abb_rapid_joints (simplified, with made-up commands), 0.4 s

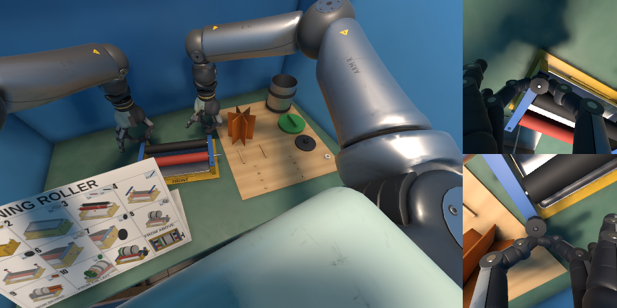R joints 107 27 -115 84 -72 16 99, 608 -180 916, 2 4 -100, 68 73 4, 0, tips 0 -10 140, 23 89 140, 0 1 140, -23 79 145. L joints 107 -2 -132 53 -68 37 -118, 672 76 918, -1 6 -100, 10 -99 -6, 19, tips 0 19 143, 23 -77 145, 0 -18 146, -23 -78 145. Torso joints 697. Base. Head -27 54. Camera 125 -38 1413, 52 -26 -81, -45 -89 0
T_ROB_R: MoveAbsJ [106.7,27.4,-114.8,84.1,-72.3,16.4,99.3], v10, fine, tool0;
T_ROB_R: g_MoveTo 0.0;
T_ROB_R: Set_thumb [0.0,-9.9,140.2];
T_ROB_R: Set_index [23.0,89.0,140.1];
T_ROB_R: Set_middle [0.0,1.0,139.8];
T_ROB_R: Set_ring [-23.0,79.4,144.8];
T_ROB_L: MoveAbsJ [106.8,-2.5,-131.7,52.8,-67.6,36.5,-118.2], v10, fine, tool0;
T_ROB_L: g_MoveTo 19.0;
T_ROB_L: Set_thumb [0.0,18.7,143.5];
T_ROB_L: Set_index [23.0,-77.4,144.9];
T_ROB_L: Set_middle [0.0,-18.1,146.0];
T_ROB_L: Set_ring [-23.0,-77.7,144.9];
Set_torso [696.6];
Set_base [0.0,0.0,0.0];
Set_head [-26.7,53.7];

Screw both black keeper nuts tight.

T_ROB_R: MoveAbsJ [106.5,27.4,-113.8,84.7,-72.6,16.5,102.5], v20, fine, tool0;
T_ROB_R: g_MoveTo 7.2;
T_ROB_R: Set_thumb [0.0,-15.8,145.3];
T_ROB_R: Set_index [23.0,103.0,129.1];
T_ROB_R: Set_middle [0.0,9.0,147.0];
T_ROB_R: Set_ring [-23.0,102.3,129.0];
T_ROB_L: MoveAbsJ [107.4,-2.4,-132.3,53.5,-66.8,36.9,-120.6], v10, fine, tool0;
T_ROB_L: g_MoveTo 4.1;
T_ROB_L: Set_thumb [0.0,-18.1,120.7];
T_ROB_L: Set_index [23.0,-77.1,145.1];
T_ROB_L: Set_middle [0.0,35.1,102.0];
Set_base [0.0,-0.1,0.0];
